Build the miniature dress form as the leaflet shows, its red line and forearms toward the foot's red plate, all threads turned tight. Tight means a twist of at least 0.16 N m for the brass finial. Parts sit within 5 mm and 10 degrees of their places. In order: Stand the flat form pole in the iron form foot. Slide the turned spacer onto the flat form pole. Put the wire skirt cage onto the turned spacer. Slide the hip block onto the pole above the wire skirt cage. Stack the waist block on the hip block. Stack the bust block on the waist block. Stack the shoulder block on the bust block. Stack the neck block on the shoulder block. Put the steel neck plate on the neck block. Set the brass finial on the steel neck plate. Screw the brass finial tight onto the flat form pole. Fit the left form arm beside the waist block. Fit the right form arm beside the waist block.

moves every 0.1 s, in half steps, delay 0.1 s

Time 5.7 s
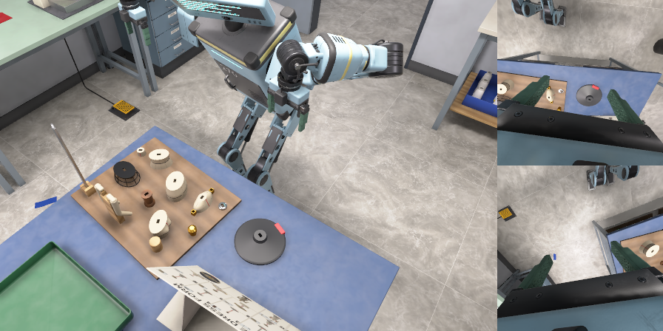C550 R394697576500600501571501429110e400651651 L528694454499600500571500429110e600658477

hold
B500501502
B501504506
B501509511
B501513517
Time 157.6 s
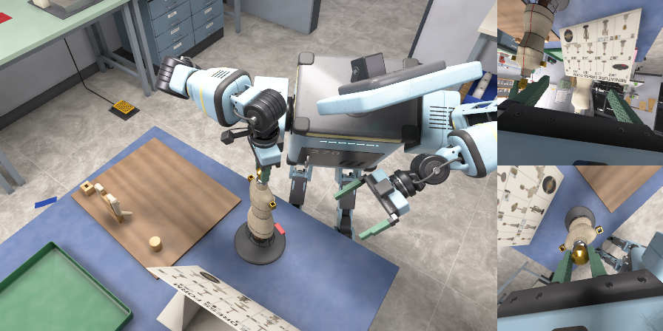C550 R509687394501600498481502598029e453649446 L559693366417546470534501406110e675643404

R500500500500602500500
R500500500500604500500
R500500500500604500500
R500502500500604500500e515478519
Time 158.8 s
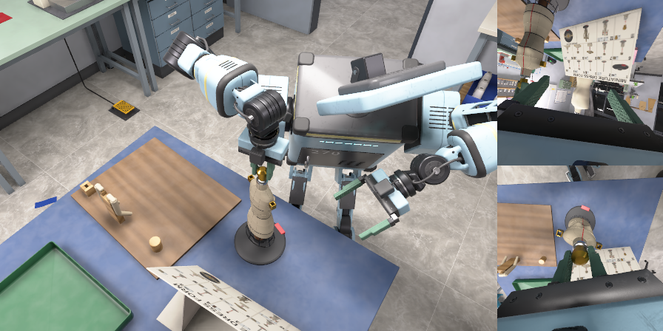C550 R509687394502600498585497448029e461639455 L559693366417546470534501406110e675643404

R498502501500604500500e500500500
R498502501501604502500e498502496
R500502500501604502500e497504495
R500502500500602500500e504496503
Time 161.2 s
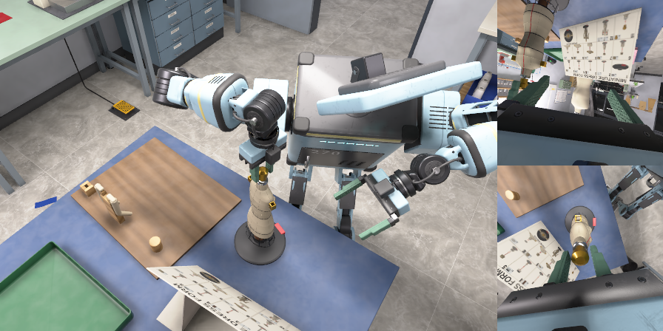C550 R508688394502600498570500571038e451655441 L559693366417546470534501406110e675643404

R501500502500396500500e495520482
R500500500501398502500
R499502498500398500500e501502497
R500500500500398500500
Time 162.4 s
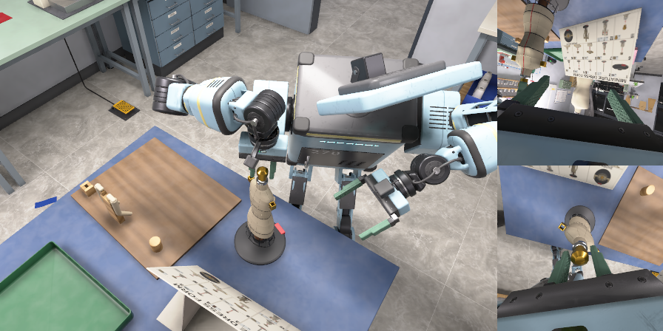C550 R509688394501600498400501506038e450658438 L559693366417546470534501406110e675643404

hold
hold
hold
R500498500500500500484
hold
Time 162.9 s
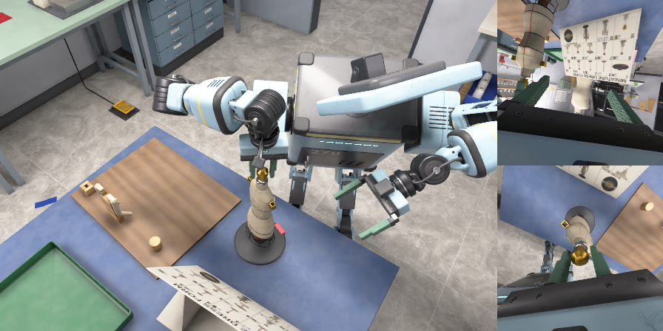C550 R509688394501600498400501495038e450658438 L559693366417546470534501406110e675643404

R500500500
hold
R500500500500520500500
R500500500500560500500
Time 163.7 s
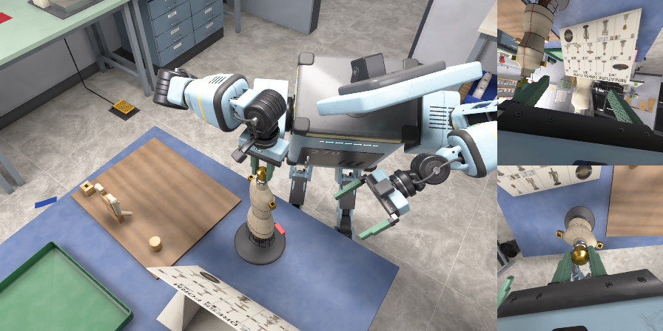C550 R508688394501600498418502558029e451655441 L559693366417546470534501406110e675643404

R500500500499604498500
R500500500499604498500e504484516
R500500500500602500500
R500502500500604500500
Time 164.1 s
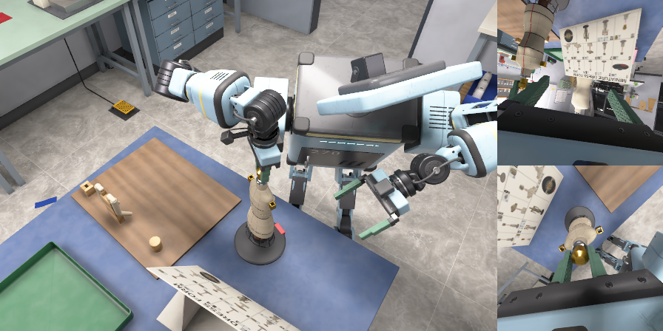C550 R508688394501600498481502598029e453651445 L559693366417546470534501406110e675643404

R500502500498604501500
R500502500498602501500e512482519
R500502500500602500500
R497502499500604500500
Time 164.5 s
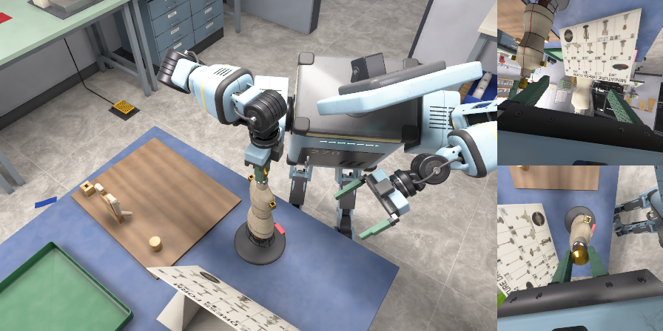C550 R509688394501600498554501584029e455646449 L559693366417546470534501406110e675643404

R498502501498604501500
R500502500498604501500
R500502500500604500500e519474519
R499502498500602500500e509488509
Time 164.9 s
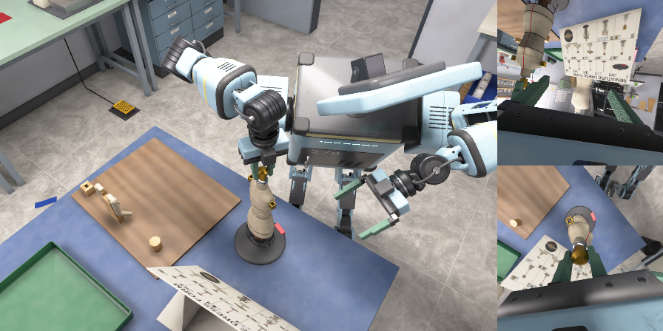C550 R509688394502600498597499522029e459641454 L559693366417546470534501406110e675643404

R500502500501602502500e500500500
R498502501501602502500e503498501
R498502501500604500500e501498502
R500502500500604500500e499502498
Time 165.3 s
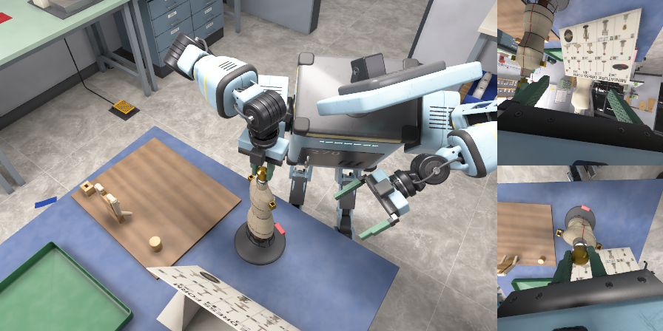C550 R509688394502600498586497449029e460639455 L559693366417546470534501406110e675643404

R500502500501604502500e498502496
R500502500501602502500e499500498
R498502501500602500500e500500500
R498502501500602500500e506494503
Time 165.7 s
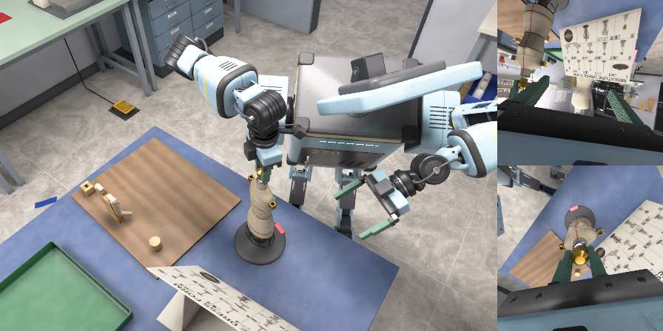C550 R509688394501600498527497404029e460639455 L559693366417546470534501406110e675643404

R500502500500584500510
R500502500501544502509
R500502500501514502500
hold
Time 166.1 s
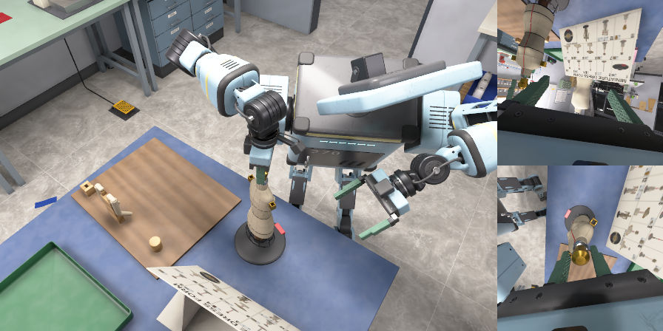C550 R509688394501600498479498402038e462637456 L559693366417546470534501406110e675643404

R500498500500480500500e483520484
R500498500500438500500e467536472
R497500499500408500500
R499502498500398500500
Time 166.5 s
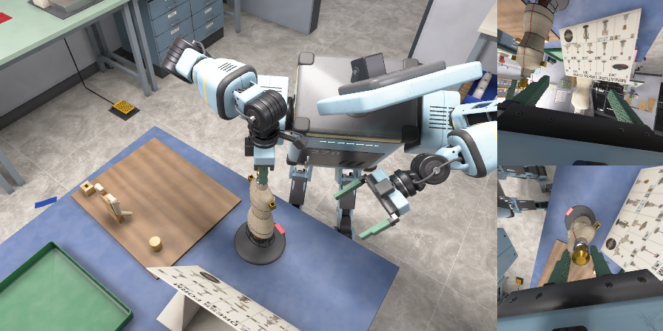C550 R509688394501600498508498400038e459641453 L559693366417546470534501406110e675643404

R500502500500396500500
R500500500500396500500
R500500500502396499500
R500500500501396502500
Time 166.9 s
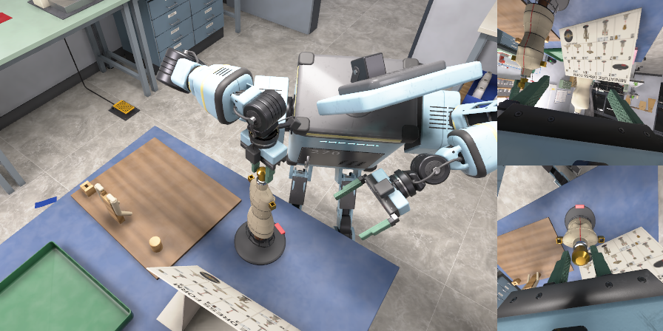C550 R508688394501600497575497434038e455646449 L559693366417546470534501406110e675643404

R500500500500398500500
R500500500500398500500
R500500500500396500500e491524478
R500500500501396502500
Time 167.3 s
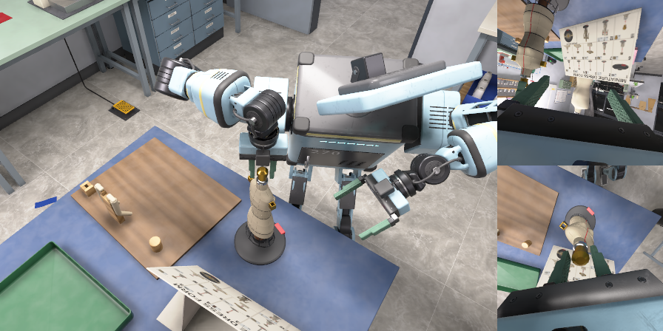C550 R508688394501600497600499504038e453650446 L559693366417546470534501406110e675643404

R500500500501396502500
R500500500500396500500
R500500500500396500500e493522481
R500500500500396500500
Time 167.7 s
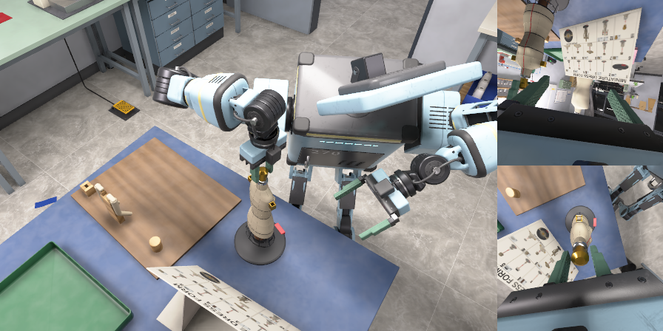C550 R508688394501600498569501573038e451654442 L559693366417546470534501406110e675643404

R499502498500398500500
R500500500501398502500
R500500500501396502500
R500500500500396500500e500500500
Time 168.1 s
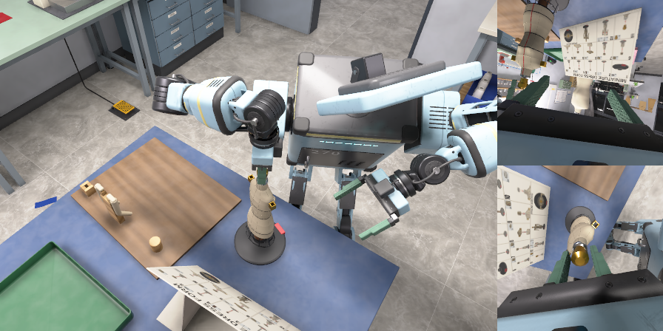C550 R508688394501600498499502600038e450658438 L559693366417546470534501406110e675643404

R500500500500396500500
R501500502500396500500e501496502
R500502500500396500500
R500500500500396500500e502496504
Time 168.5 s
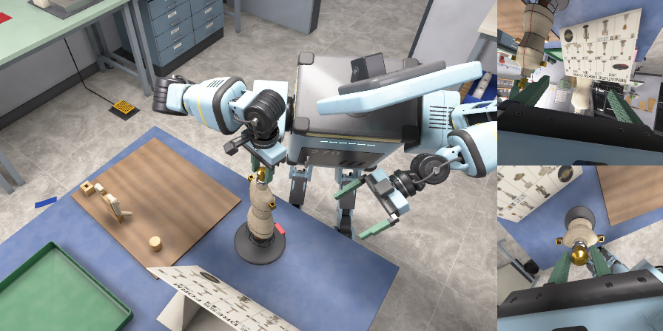C550 R508688394501600498430503571038e450658438 L559693366417546470534501406110e675643404

R500500500501396502500
R500498500500396500500e503498501
R500500500500416500500
R500500500500456500500
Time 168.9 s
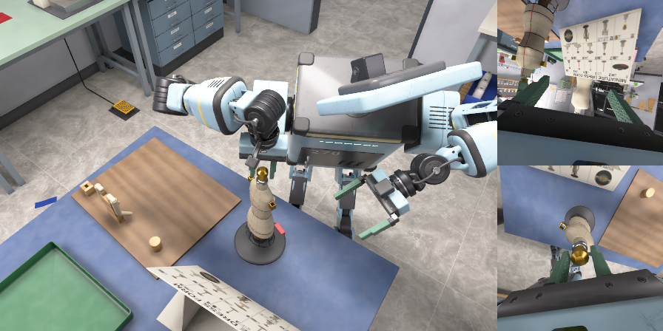C550 R508688394501600498400501503038e450658438 L559693366417546470534501406110e675643404

hold
hold
R500500500500500500484
hold
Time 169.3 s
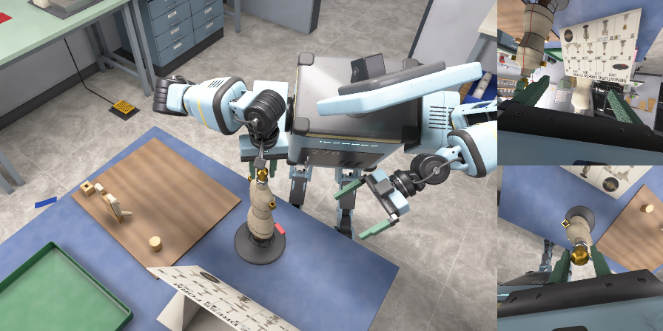C550 R509688394501600498400501492038e450659438 L559693366417546470534501406110e675643404

hold
hold
R500500500500506500500
R500500500500540500500
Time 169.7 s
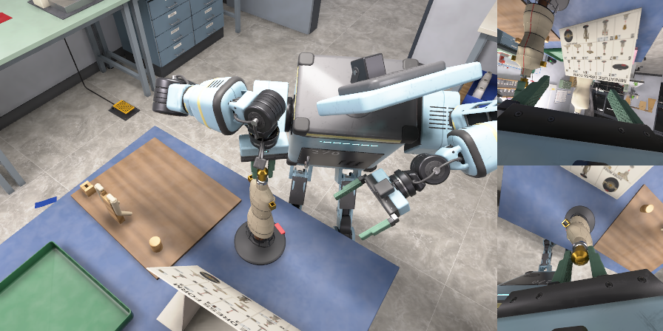C550 R509688394501600498400501492029e450659438 L559693366417546470534501406110e675643404

R500500500500578500490
R500500500500598500500
R500500500500604500500
R500500500500604500500e504484516
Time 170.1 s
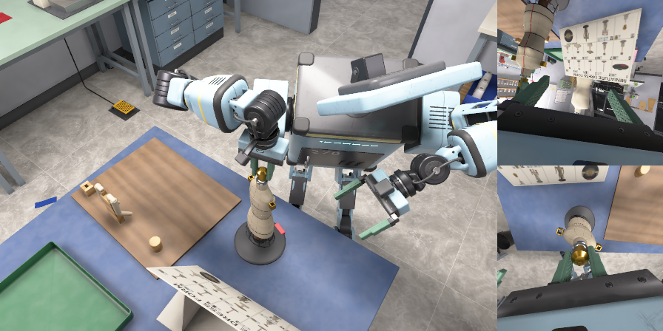C550 R509688394501600498412502547029e451655441 L559693366417546470534501406110e675643404

R500500500500604500500
R500500500500604500500
R500500500498604501500
R500500500498604501500e506482517
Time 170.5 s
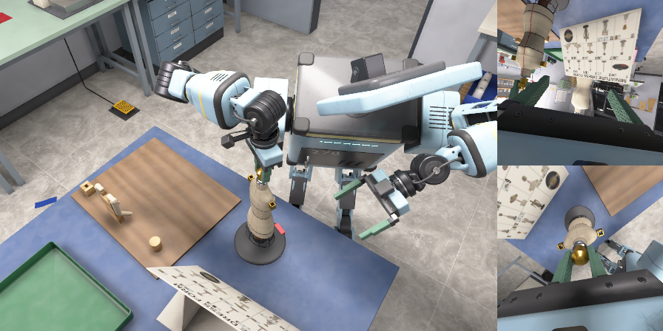C550 R509688394501600498470502595029e452651444 L559693366417546470534501406110e675643404

R500500500500604500500
R499500498500604500500
R500500500500604500500
R498500501498604501500
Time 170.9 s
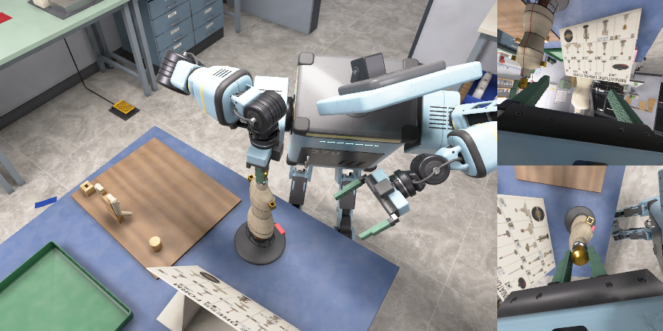C550 R509688394501600498545501589029e455647448 L559693366417546470534501406110e675643404

R498502501498602501500
R500502500500604500500e516478519
R500502500500604500500
R500502500500604500500e515482515
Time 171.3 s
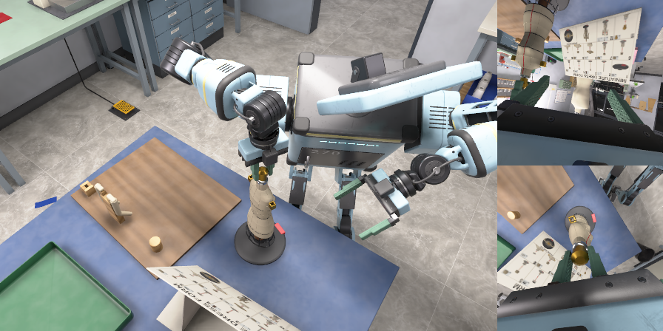C550 R509688394502600498594499533029e458641453 L559693366417546470534501406110e675643404

R500502500500604500500e510488511
R500502500500604500500e504496503
R498502501500604500500e499502498
R498502501500604500500e499502498
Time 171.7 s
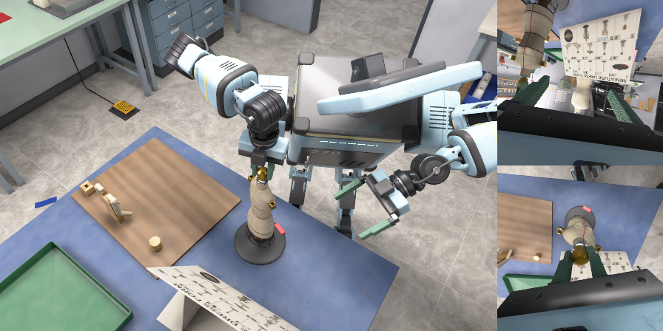C550 R509688394502600498591498458029e461639455 L559693366417546470534501406110e675643404

R500502500500602500500e499502498
R500502500501602502500e498504496
R500502500501604502500e502498499
R497502499500604500500e503496501
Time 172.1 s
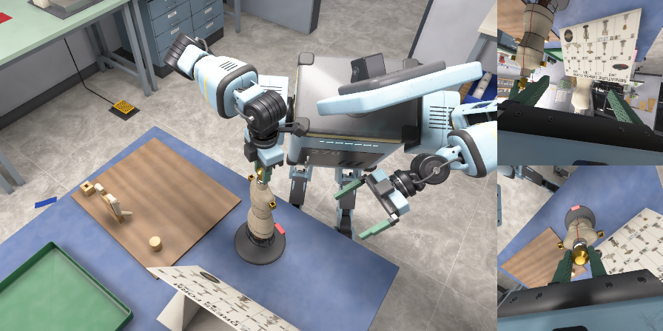C550 R509688394502600498545497411029e460639455 L559693366417546470534501406110e675643404

R498502501500600500510
R500502500500566500509e511490508
hold
R500500500500504500500
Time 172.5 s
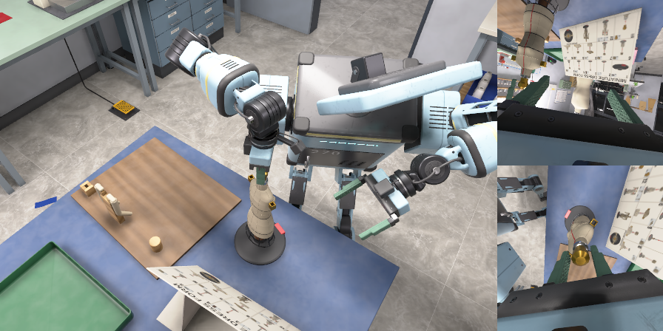C550 R509688394501600498479498402038e462637456 L559693366417546470534501406110e675643404

R500498500500496500500
R500500500500460500500e477524478
R500500500500420500500
R497500499500400500500e474536471
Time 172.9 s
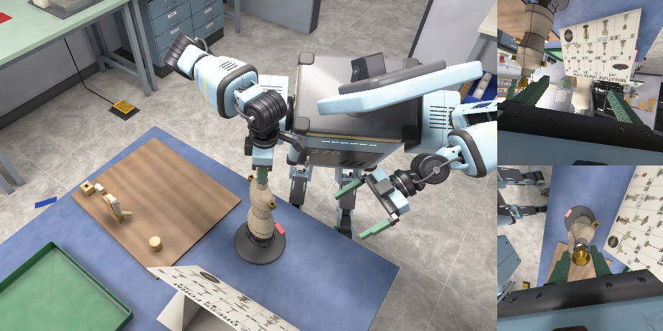C550 R509688395502600498498498400038e460639455 L559693366417546470534501406110e675643404

R499500498501398502500
R500500500501396502500
R500500500500396500500
R500500500500396500500
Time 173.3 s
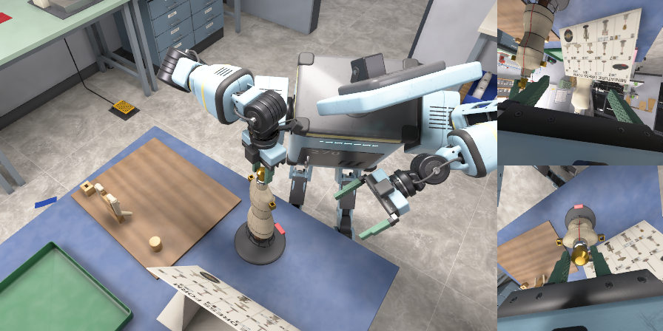C550 R509688394501600498568498427038e455645449 L559693366417546470534501406110e675643404

R500500500500398500500
R500500500500396500500
R500500500500396500500
R500500500501396502500
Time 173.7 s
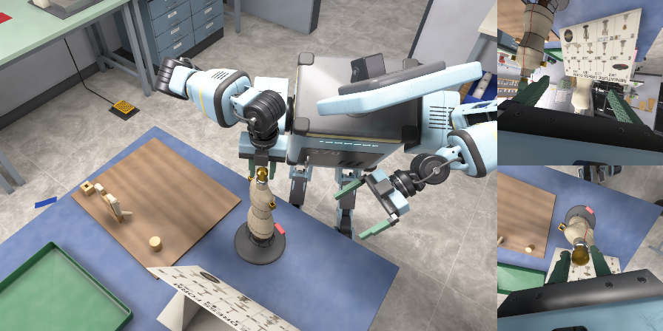C550 R508688394501600497600498495038e453650446 L559693366417546470534501406110e675643404

R500502500501398502500e492522480
R500502500500396500500
R500500500500398500500
R500498500501396502500
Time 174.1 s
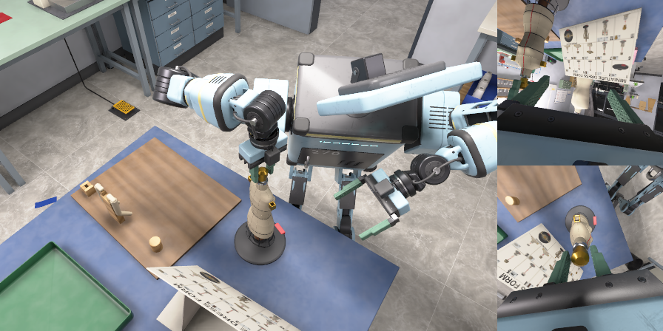C550 R508688394501600497575501566038e451654442 L559693366417546470534501406110e675643404

R500500500501396502500e494520480
R502502499500396500500
R499502498500398500500
R500500500500396500500e500500500
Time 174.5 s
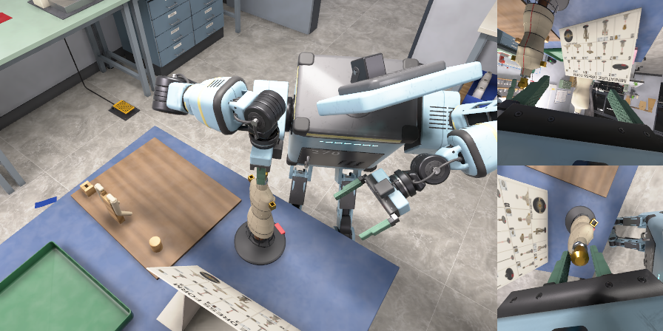C550 R509688394501600497509503600038e450658439 L559693366417546470534501406110e675643404

R500498500501396502500
R501498502501396502500e502498499
R500502500500398500500e500500500
R500500500500396500500e499498503
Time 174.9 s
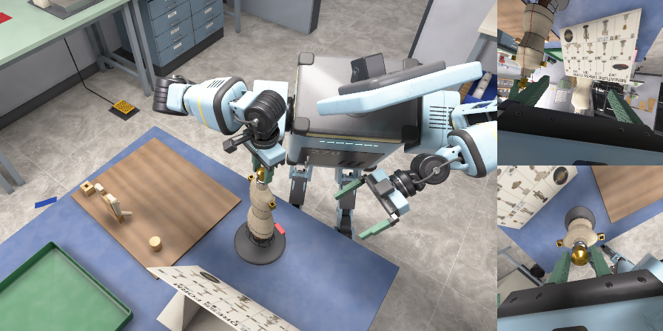C550 R509688394501600498437502578038e450658438 L559693366417546470534501406110e675643404

R500500500500396500500e500500500
R500500500500398500500
R500500500500402500500e499500503
R500500500500436500500
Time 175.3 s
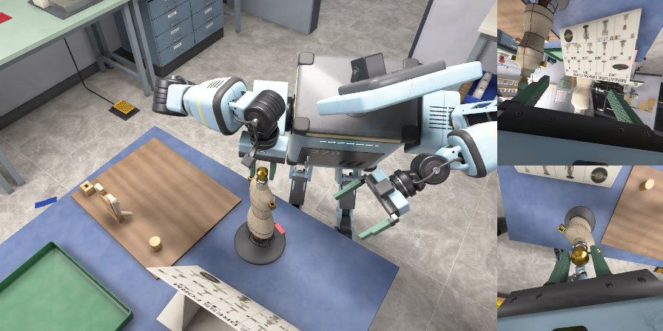C550 R509688394501600498401502512038e450659438 L559693366417546470534501406110e675643404

R500500500500474500500
R500500500
hold
R500500500500502500484
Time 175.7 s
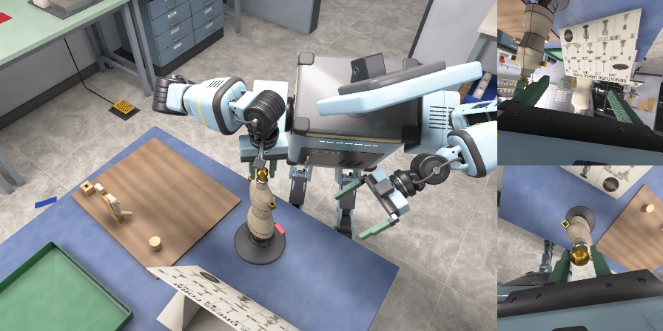C550 R509688394501600498400501492038e450658438 L559693366417546470534501406110e675643404

hold
hold
hold
R500500500500504500500
R500500500500538500500
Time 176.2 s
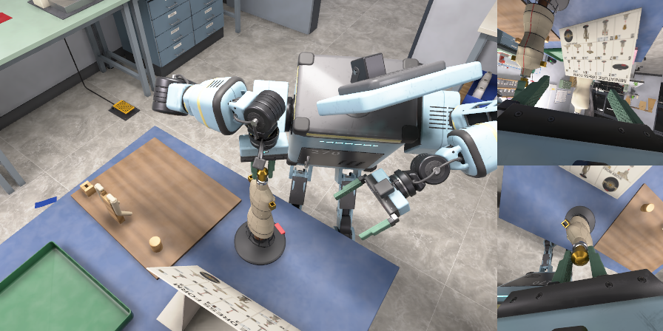C550 R509688394501600498400501493029e450658438 L559693366417546470534501406110e675643404

R500500500500576500490
R500500500500596500500
R500500500500602500500
R500500500500602500500e506484515
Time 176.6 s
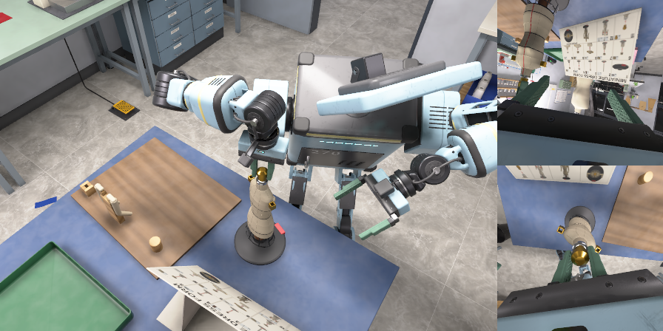C550 R509688394501600498408502538029e451655441 L559693366417546470534501406110e675643404

R500500500500602500500
R500500500500602500500
R500500500500602500500
R500500500500602500500e508482516
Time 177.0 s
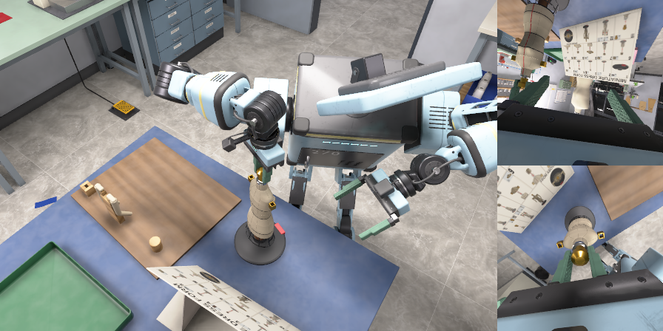C550 R509688394501600498459502591029e452651444 L559693366417546470534501406110e675643404

R500500500500602500500
R500500500500602500500
R500500500500604500500
R498500501498602501500e512478519
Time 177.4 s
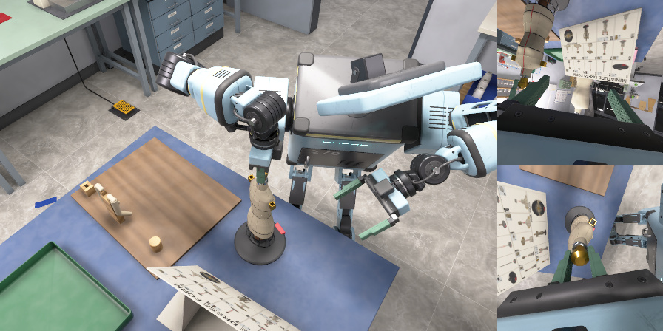C550 R509688394501600498533501594029e455647448 L559693366417546470534501406110e675643404

R498500501500602500500
R500500500500602500500
R500500500500602500500
R500500500498600501500e509490509
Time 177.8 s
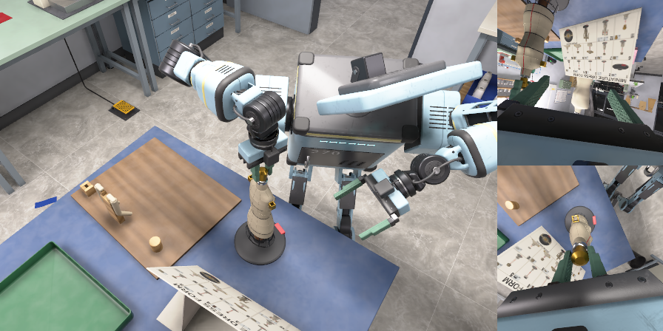C550 R508688394502600498589499546029e458642453 L559693366417546470534501406110e675643404

R500500500500602500500e500500500
R499500498500602500500e502500499
R499500498500598500500e499502498
R500500500501572502500
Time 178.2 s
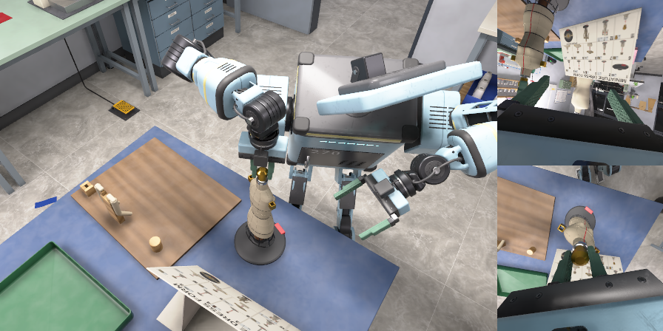C550 R509688394502600498596498472029e459640454 L559693366417546470534501406110e675643404

R500500500501542502500e496504497
R498500501498526501500e491510491
R498500501500522500500
R500500500500522500500
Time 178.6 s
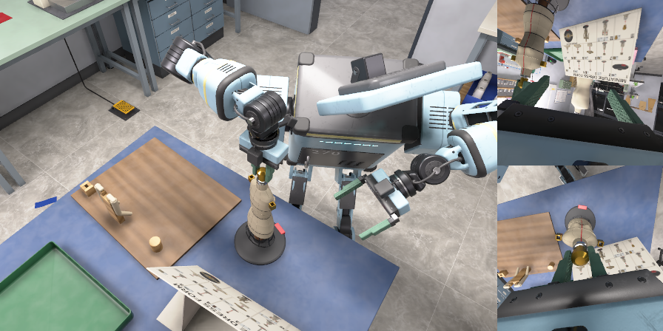C550 R509688394502600498578497438029e458641453 L559693366417546470534501406110e675643404

R500500500501522502500
R500500500500522500500
R500500500500522500500
R500500500500522500500e498504496
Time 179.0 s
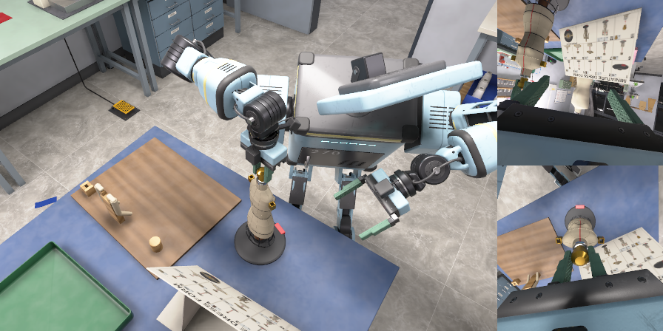C550 R509688394502600498567497426029e459640454 L559693366417546470534501406110e675643404

R500500500500522500500e490514489
R500500500500522500500
R500500500500522500500
R500500500500522500500
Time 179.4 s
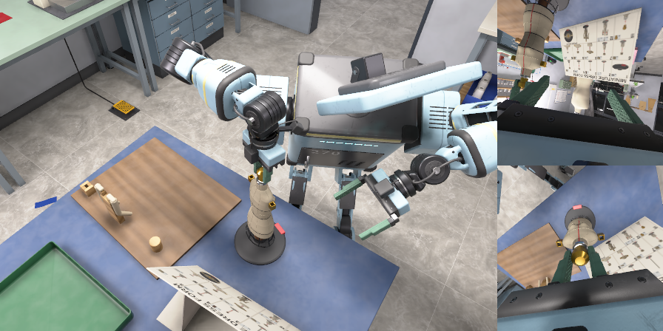C550 R509688394502600498554497416029e458641453 L559693366417546470534501406110e675643404

R500500500500522500500
R500500500500522500500e501498502
R500500500500522500500e495504496
R500500500500522500500e492510493
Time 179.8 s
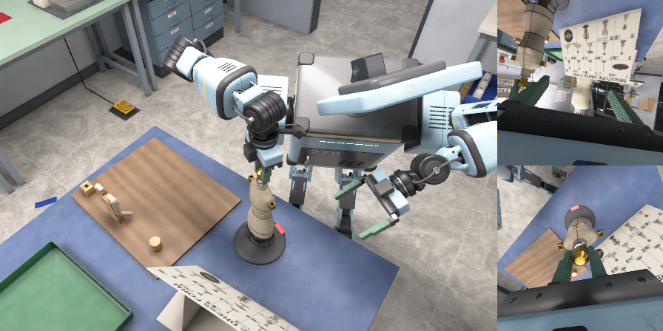C550 R509688394501600498539497408029e459640454 L559693366417546470534501406110e675643404

R500500500500522500500
R498500501500522500500
R498500501500522500500
R500500500500518500500
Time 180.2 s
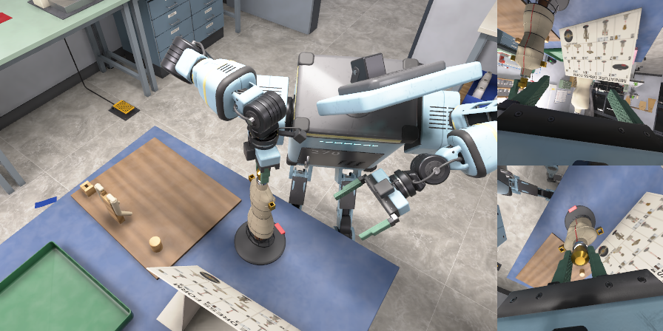C550 R509688394502600498524497403029e459641453 L559693366417546470534501406110e675643404

R500500500500512500500
R500500500500510500500
R500500500500498500500
hold
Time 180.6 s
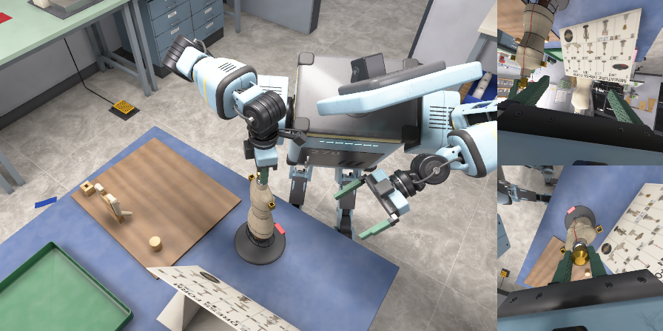C550 R509688394502600498514497401029e459640454 L559693366417546470534501406110e675643404

R500500500500498500500
hold
hold
R500500500500494500500
